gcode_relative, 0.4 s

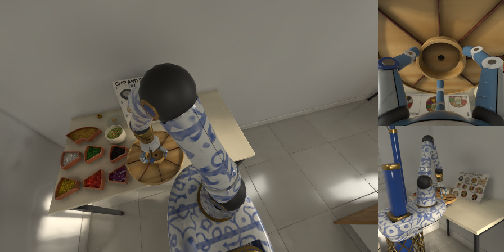R 351 220 96, -1 -2 -100, 49 87 -2, 95, tips 0 -55 147, 49 26 146, -49 26 147. Base. Camera 10 132 775, 55 -16 -82, -27 -96 0

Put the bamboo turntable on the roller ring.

G91 G1 X0.0 Y0.6 Z-0.4 A-0.1 B0.2 C-0.5 S80.3
